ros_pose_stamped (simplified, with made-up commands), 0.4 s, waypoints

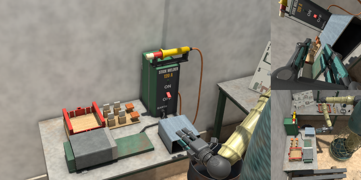R 645 -88 133, 99 -1 -14, -14 -13 -98, 36. Base. Camera -184 552 1049, 75 -37 -55, -45 -89 -1
pose: {position: {x: 0.6448, y: -0.0882, z: 0.1331}, orientation: {x: -0.566, y: 0.499, z: -0.496, w: 0.430}}
gripper: {position: 0.0361}
base: {forward: 0.0000, left: 0.0000, turn_left: 0.000}

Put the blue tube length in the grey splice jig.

pose: {position: {x: 0.6292, y: -0.1215, z: 0.0769}, orientation: {x: -0.464, y: 0.534, z: -0.536, w: 0.461}}
